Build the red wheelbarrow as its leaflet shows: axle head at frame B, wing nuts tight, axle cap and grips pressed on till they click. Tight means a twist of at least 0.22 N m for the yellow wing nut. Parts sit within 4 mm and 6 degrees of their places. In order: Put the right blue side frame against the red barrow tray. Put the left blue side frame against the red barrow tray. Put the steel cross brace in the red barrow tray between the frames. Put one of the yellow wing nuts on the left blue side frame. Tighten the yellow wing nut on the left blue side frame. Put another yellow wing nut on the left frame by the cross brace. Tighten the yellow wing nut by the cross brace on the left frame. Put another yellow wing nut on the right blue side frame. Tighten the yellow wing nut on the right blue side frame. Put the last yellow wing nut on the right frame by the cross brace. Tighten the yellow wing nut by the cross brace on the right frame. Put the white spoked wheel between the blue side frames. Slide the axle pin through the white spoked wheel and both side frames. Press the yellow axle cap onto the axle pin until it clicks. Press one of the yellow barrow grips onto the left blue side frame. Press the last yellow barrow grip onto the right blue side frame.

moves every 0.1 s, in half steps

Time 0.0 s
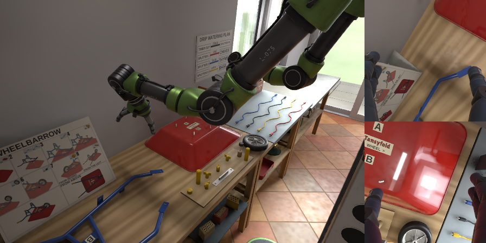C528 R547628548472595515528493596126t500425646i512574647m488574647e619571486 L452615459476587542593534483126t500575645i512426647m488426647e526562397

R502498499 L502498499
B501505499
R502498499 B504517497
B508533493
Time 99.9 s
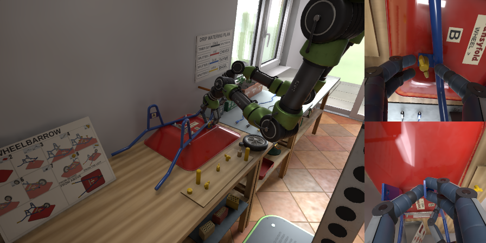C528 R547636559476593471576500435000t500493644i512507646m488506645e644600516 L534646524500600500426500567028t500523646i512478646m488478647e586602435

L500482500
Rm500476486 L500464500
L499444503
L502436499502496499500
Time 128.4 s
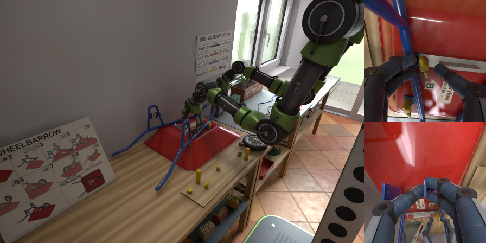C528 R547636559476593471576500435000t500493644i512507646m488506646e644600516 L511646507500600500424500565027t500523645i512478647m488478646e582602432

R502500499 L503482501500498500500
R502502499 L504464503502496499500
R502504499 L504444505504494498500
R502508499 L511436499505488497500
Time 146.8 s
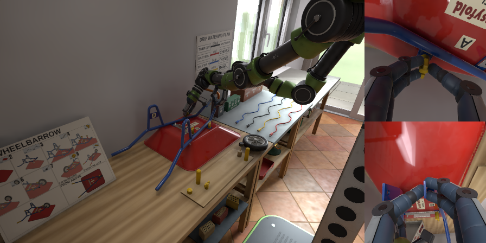C528 R547636559476593471576500435000t500493644i512507645m488506645e644600516 L503647551467593519452501412005t500512645i512490646m488489646e565569482

L499502498500528500500
L498502496500558500500
L496502495500588500500
L496502495500604500500
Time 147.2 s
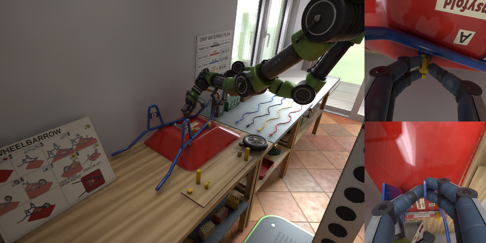C528 R547636559476593471576500435000t500493644i512507645m488506645e644600516 L503647551472593526433501425005t500512645i512488646m488491646e568578474

L496502495500612500500i500510496m500512495
L496502497501616502500
L495502498501616502500
L496502500501616502500
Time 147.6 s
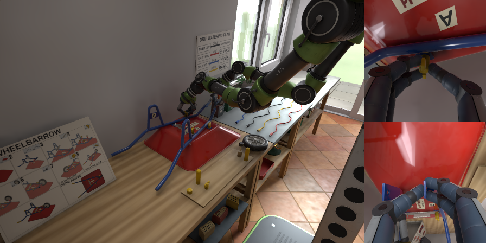C528 R547636559476593472576500435000t500493644i512507645m488506645e644600516 L503647551493593536403502476005t500512645i512488646m488491646e568587462

L496502500501616502500
L496502502502616504500
L496500502504592503500
L498500501504558503500
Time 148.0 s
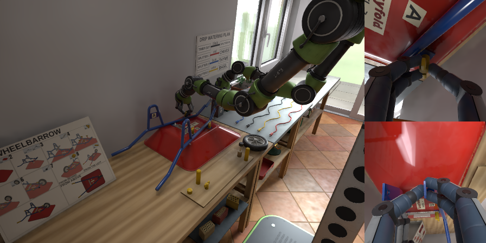C528 R547636559476593471576500435000t500493644i512507645m488506645e644600516 L502647552514593534406502534005t500512645i512488646m488491646e564587458

hold
hold
hold
hold
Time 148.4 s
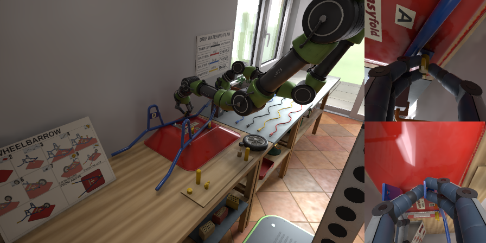C528 R547636559476593471576500435000t500493644i512507645m488506645e644600516 L502647552517593533411500545005t500512645i512488646m488491646e562587458

Lt500486494i500509497m500510495
L502500499498502501500t500494498i500504499m500505498
L502498499493502503500t500501500i500499500m500499500
L504498498487502506500t500502500i500498500m500498500
L506496499484500508500t500503500i500497500m500497500
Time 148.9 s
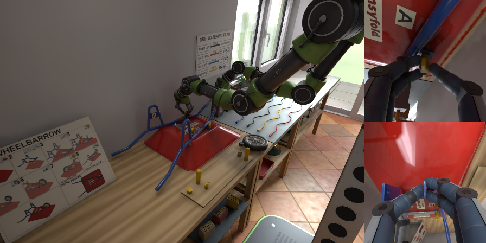C528 R547636559476593471576500435000t500493644i512507645m488506645e644600516 L502647551516594531411500546009t500514645i512487647m488490646e562586459

L506496499482500509500t500503500i500496500m500496500
L508496498483500510500t500509500i500491500m500488500
L510496497483500510500t500520499i500482500m500481500
L510496497483500510500t500526499i500471499m500475500
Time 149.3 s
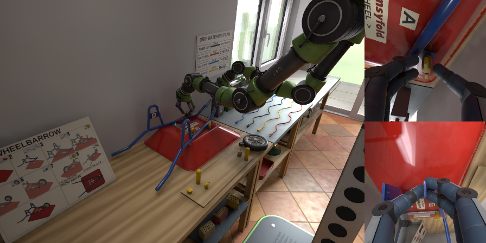C528 R547636559476593471576500435000t500493644i512507645m488506645e644600516 L503646551512597522411500546027t500523645i512479646m488480646e563585461

L510496497482500509500t500521500i500471499m500477500
L509496500482500509500i500485500
L509494500482500509500i500496500
L508494498483500510500
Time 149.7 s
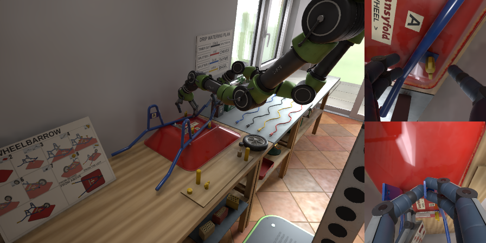C528 R547636559476593471576500435000t500493644i512507645m488506645e644600516 L505646551507599513411500546070t500544645i512455646m488458646e564584464

L510494497483500510500
L510498497482500509500
L510498497482500509500
L510500497
